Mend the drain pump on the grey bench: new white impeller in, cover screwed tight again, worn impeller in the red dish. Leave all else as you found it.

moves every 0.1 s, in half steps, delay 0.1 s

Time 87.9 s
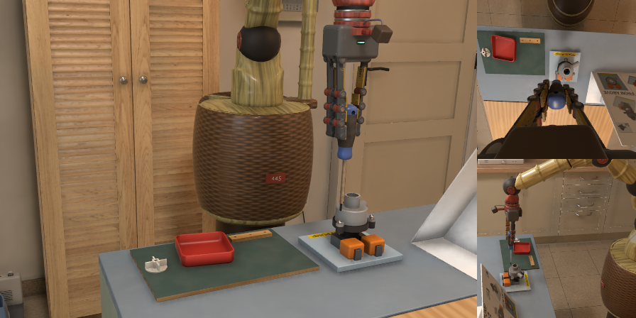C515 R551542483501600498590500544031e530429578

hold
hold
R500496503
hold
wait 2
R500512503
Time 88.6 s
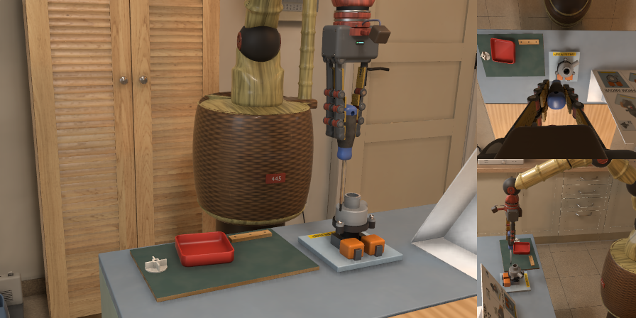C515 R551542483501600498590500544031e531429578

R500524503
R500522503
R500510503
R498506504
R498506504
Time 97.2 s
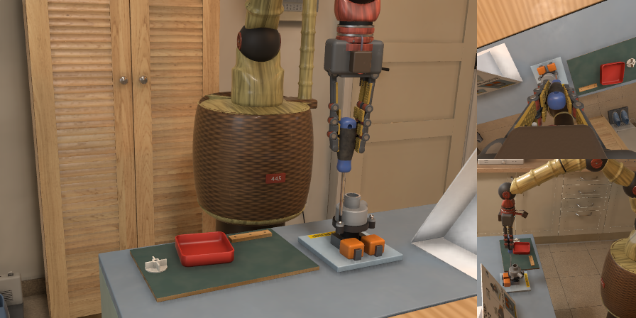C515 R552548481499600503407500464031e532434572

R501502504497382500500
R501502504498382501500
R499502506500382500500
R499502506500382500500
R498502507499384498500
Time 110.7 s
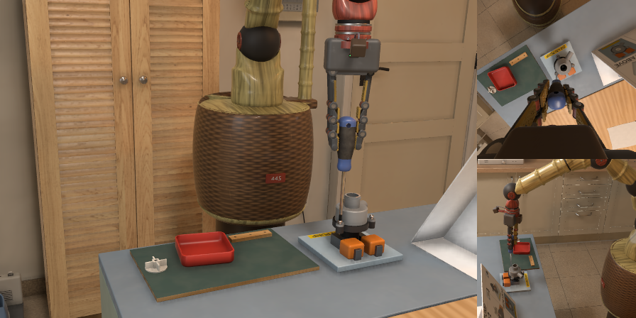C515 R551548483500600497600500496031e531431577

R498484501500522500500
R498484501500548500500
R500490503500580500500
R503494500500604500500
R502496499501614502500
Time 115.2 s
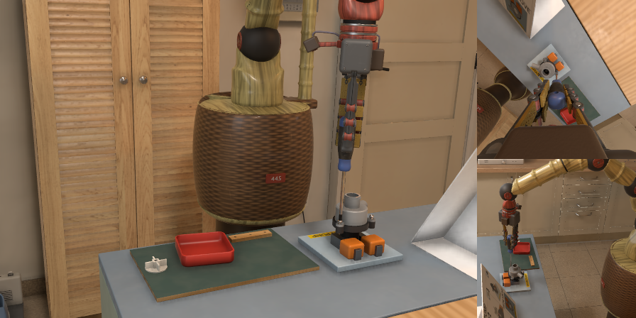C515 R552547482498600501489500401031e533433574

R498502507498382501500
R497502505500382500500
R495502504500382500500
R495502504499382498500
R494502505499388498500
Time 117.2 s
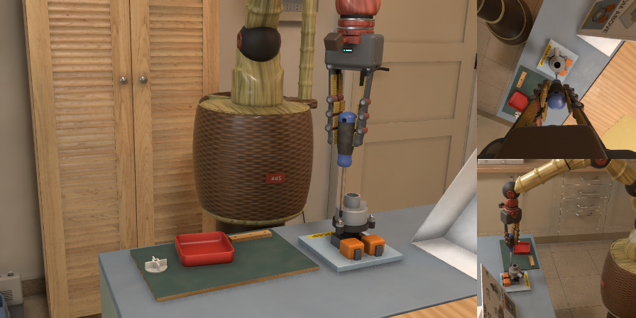C515 R552546482498600498568500426031e532431576

R500494500501616502500
R499496498498616501500
R499496498498618501500
R497496500500618500500
R496496498500618500500
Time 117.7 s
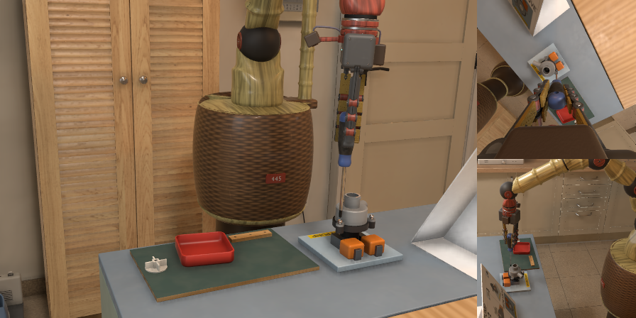C515 R552545482497600501465500406031e533432574

R496496498500616500500
R494496499500616500500
R494496502500618500500
R494496502500618500500
R494496502500618500500
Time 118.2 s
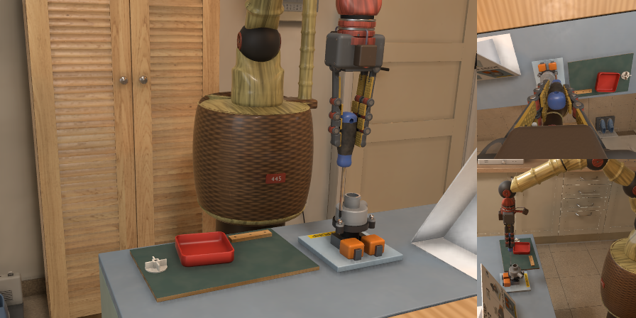C515 R551545481500600503401500490031e532433573

R495496504500616500500
R495496504500616500500
R497496505500618500500
R497496505500618500500
R498498507500616500500
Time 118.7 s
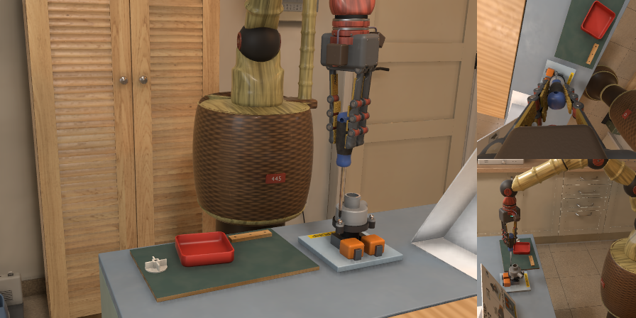C515 R550545482502600501447500585031e530432574

R499498506500612500500
R499500506500594500500
R498502504500568500500
R498506504500536500500
R500506503500510500500
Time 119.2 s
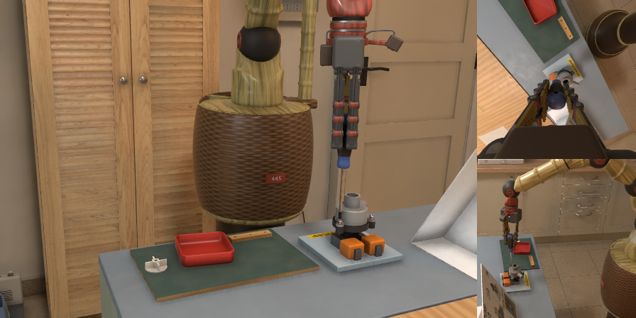C515 R550547482503600499518500598031e530431575

R500504503500488500500
R498504501500472500500
R497504500500458500500
R497502500500442500500
R497502500500418500500
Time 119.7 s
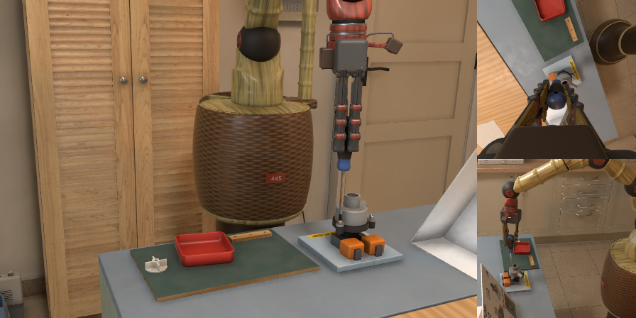C515 R550547482503600501488500599031e530432574

R500502500498396501500
R500502500498384501500
R500502500499382498500
R500502500499384498500
R501502502500384500500
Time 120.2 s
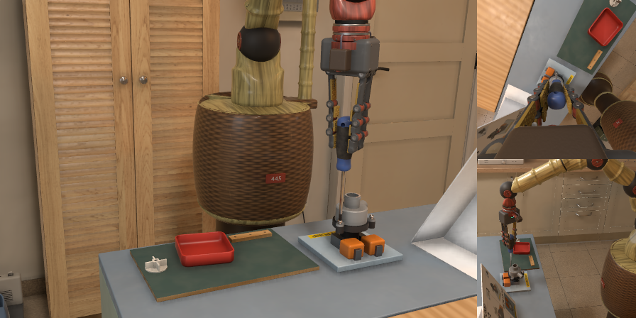C515 R551547481502600503409500541031e531433573

R503502500498382501500
R501502502500382500500
R502502503499384498500
R501502504499384498500
R501502504499384498500
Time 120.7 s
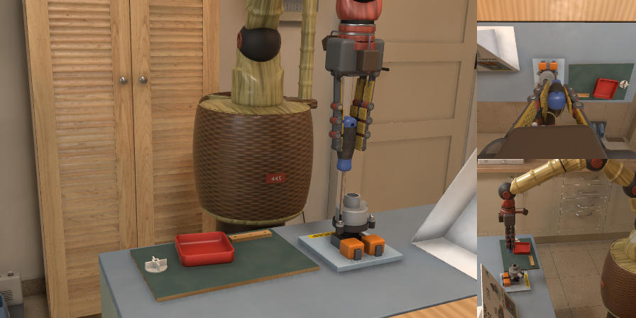C515 R552547481498600502422500438031e532434573

R501502504500384500500
R499502506500382500500
R499502506499388498500
R499502506499416498500
R498502504498448501500
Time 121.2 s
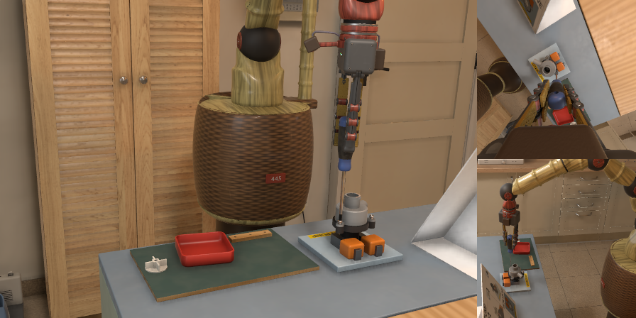C515 R552547482497600500508500400031e533433574

R498502504500474500500
hold
hold
R498478501
R496452501
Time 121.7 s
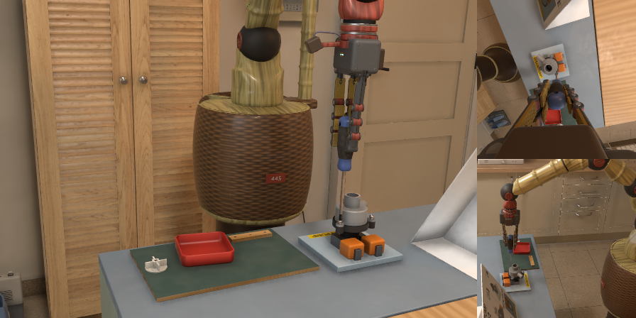C515 R552547482497600500519500402031e533432575

R486426498
R468426495497498500500
R432450485490496500500
R398484481484494500500
R385510483479492499500
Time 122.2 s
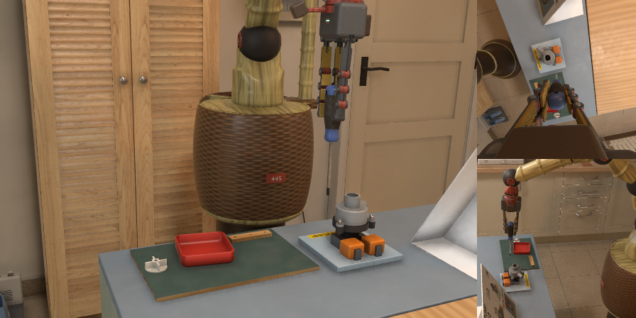C515 R539533479498600493522494403031e526426580

R386520485476492501500
R392524478481492505500
R397524466491492507500
R405524450502492509500
R411522438510492510500
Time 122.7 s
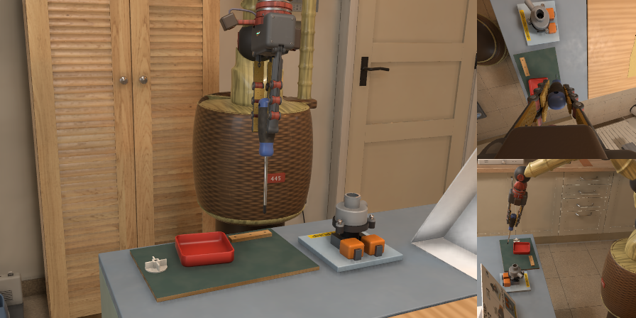C515 R510540470496598482530484406031e515428578

R413522434515492509500
R417524436516492508500
R424532445512492509500
R433540456507492509500
R453550473502492509500
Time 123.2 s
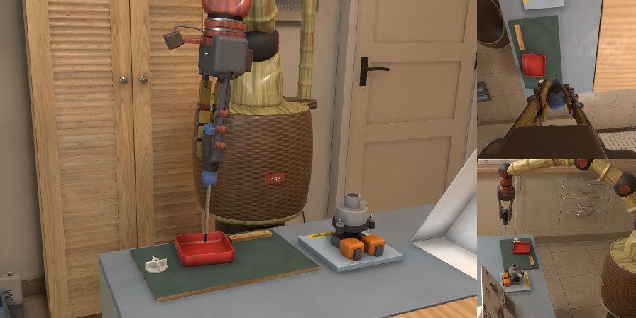C515 R488549453490599495538500407031e506448557

R475556487
R490554497497498505500
R501546502497500502506
R509536505
R515526509
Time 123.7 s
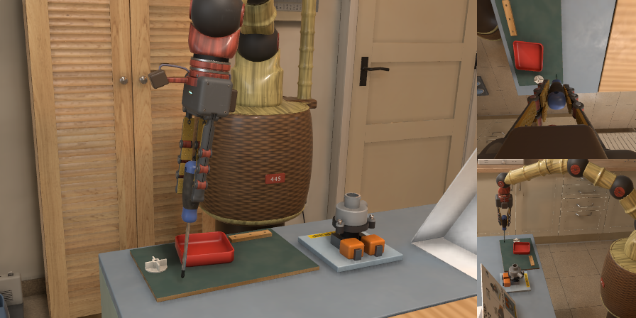C515 R484564451487599495540500408031e505456553

R534516517
R557516527
R566526532501500502500
R567534534501500502500
R563544532
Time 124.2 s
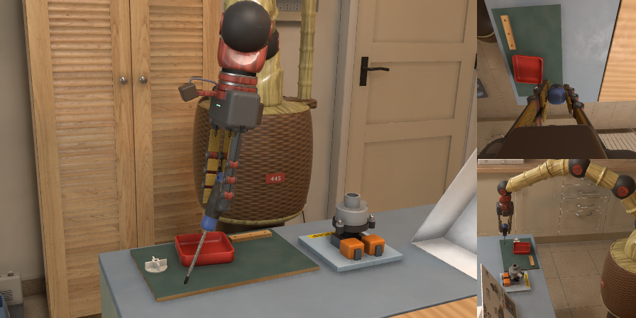C515 R498569457486599493540500408031e512453555

R556548530
R551554529501500502500
R545558525
R540560522
R535562518
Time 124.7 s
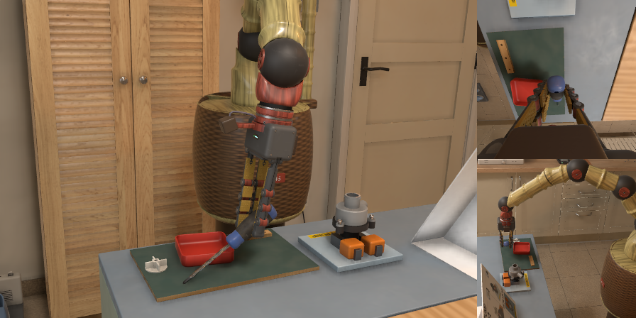C515 R511585463484599494540500408031e519456554

R525558516
R519552511498500501500
R511540507
R507530505
R504514505
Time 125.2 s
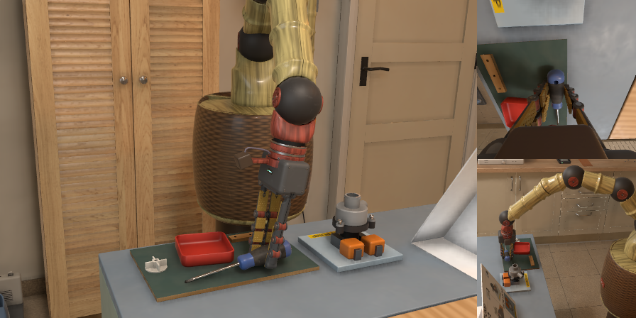C515 R516599465484598493540500408031e522463551

hold
hold
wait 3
R501496502
R502494503
hold
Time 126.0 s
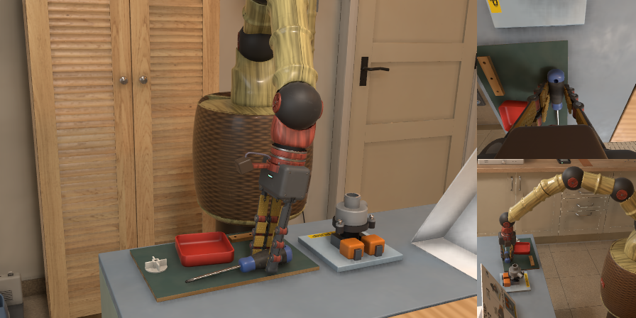C515 R516599465484598493540500408031e522464551

hold
R501496502
hold
R501496502500500500521
hold
hold
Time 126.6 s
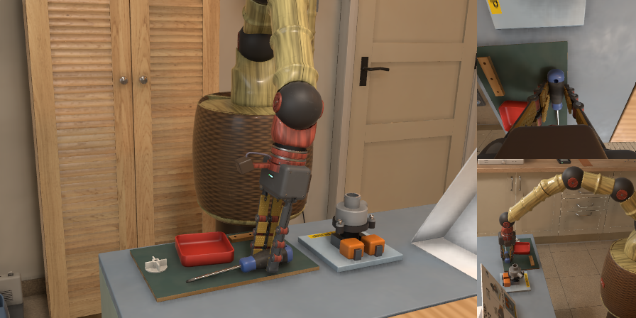C515 R516599465484599493540500408031e522464551

R500496503
hold
hold
hold
hold
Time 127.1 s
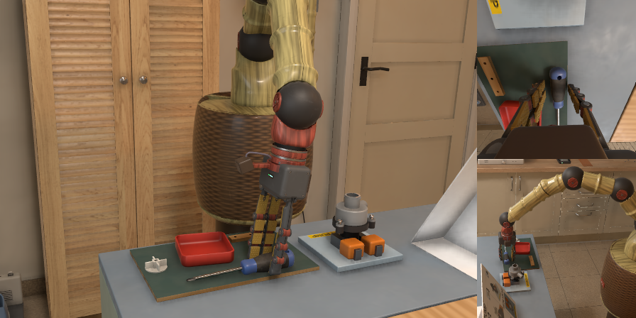C515 R516599465484599493540500408052e522464551

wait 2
R500472503500500500503
R501448502
R501426502498502501500
R504422505498506501500
R513424510494520499500
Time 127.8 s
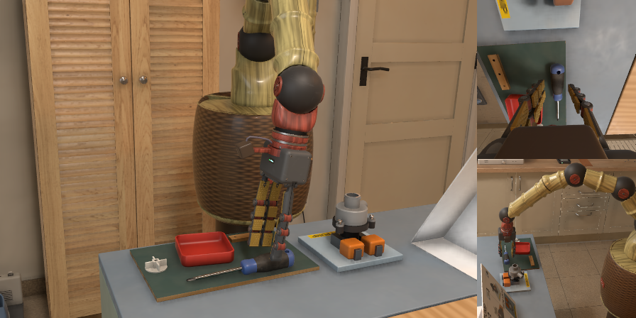C515 R516588465484598493539500408055e522455555

R525432516490538500500
R538446526484558500500
R549456533479574499500
R552466538475582497500
R551470536473584495500
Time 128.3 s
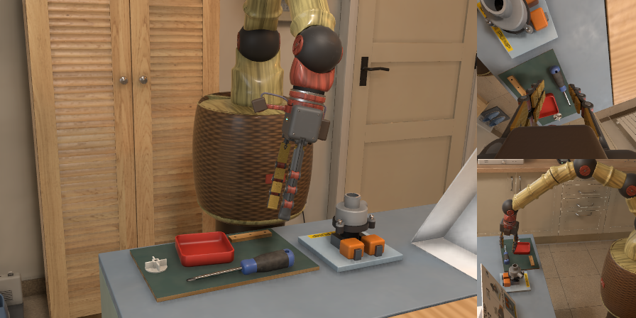C515 R526574471480597487490485402055e529444566

R551476536474584493500
R552478533471582489500
R551478536470582488500
R550478537469582486500
R551480536468580485500
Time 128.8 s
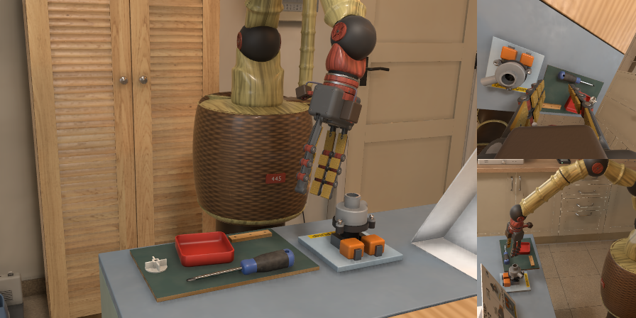C515 R540568481475594478424467444055e536437577

R551482536466578483500
R551482536467578480500
R550482537466578476500
R548484536466576476500
R546488533467570475500
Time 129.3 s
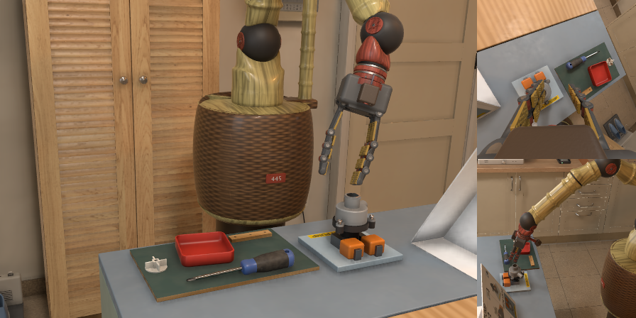C515 R555564490472590467405478521055e542435589

R537500524471560477500
R524512514478546482500
R506522501489526489500
R494524492
R491516495
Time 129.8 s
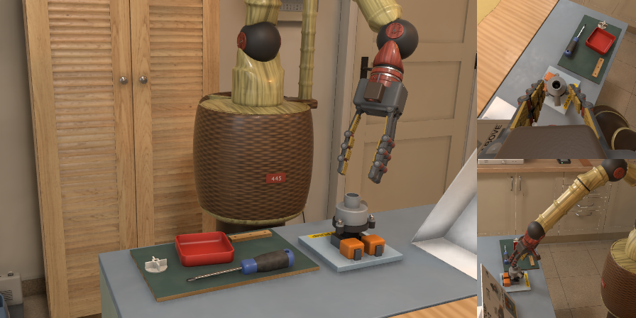C515 R562566494470587461420500560055e545439591

hold
hold
hold
hold
R497498500
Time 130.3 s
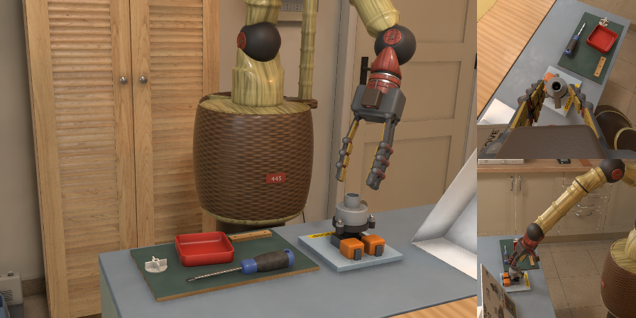C515 R561568493471588461420500560055e545439591

R496498498
R493498498
R494498499
hold
hold
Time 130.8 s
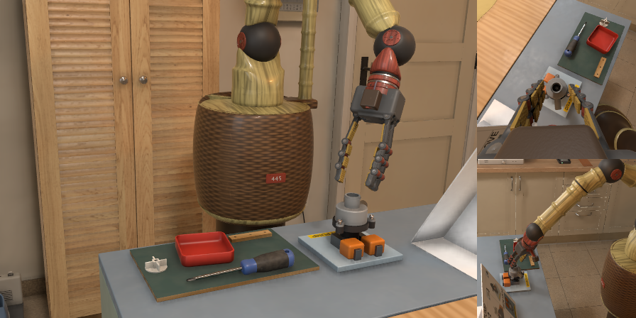C515 R561568493471588462420500560055e545439590

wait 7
R498496504
hold
hold
hold
R493510495500500500486
